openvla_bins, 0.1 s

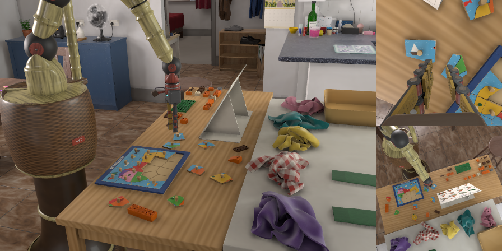R -64 5 1692, 3 93 37, 27 35 -90, 25. Base. Camera 725, -3 -92 -38

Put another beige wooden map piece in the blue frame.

130 127 137 129 145 135 48 128 128 128
